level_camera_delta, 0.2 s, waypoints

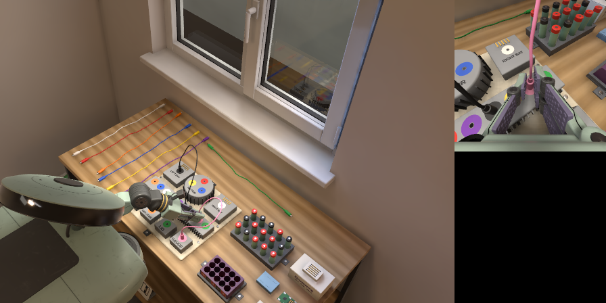R -53 1315 953, 78 61 14, 18 0 -98, 11. Base. Camera 2170, 3 71 70, 100 -4 0

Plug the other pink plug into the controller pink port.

R500500500500500500511 B500500500
